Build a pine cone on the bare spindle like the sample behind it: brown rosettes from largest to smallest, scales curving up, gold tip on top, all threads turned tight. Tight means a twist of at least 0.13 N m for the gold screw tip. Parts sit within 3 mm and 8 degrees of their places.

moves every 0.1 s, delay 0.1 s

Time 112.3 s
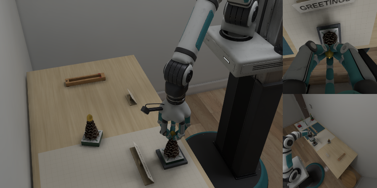C537 R525689446500600500571500570016t500484646i513495647m509512646r490514645l484494645e570563513

R502500503
R501500503
R500500503t500510495i490505494r507488493
R499499503
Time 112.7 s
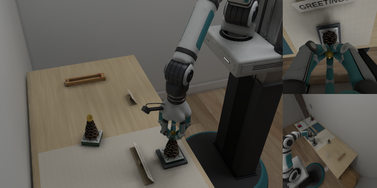C537 R526689446500600500571500570016t500484646i514495647m510512646r490514645l484494645e570563514

R499498502
R499498501
R499499501
R499499500
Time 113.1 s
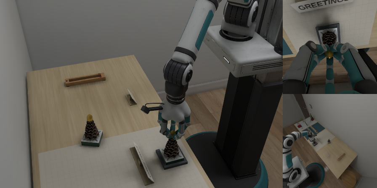C537 R525689447500600500571500570016t500484646i514495647m509512646r490514646l484494645e570563514

hold
R500499499
R501499499
hold
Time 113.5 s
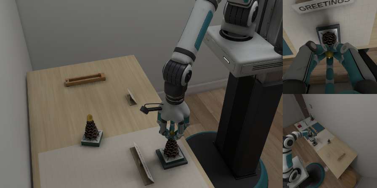C537 R525690446500600500571500570016t500484646i514495647m509512646r490514646l484494645e570564513

R502498500
hold
R502499502
hold
